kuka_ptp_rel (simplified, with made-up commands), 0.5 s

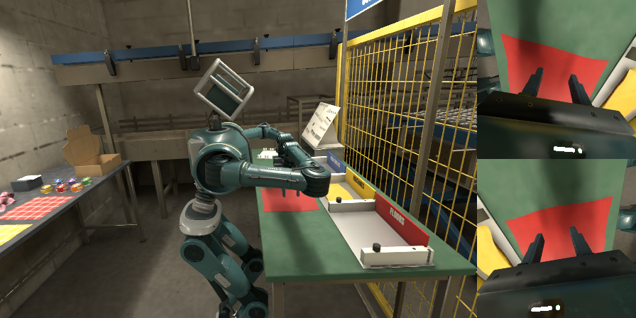R joints 84 16 -86 114 86 -95 8, 331 3 63, 0 -1 -100, -100 0 0, 51. L joints 85 53 -85 132 88 -93 -12, 329 179 64, -1 1 -100, 100 0 -1, 51. Torso joints 358. Base. Camera 155 -997 559, -5 95 -30, 100 3 -7

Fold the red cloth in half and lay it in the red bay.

R: PTP_REL {A1 -2.55, A2 0.29, A3 -2.47, A4 -0.02, A5 -3.47, A6 1.95, A7 0.24}
L: PTP_REL {A1 -3.24, A2 0.08, A3 -2.17, A4 -0.44, A5 -4.58, A6 2.32, A7 -0.98}
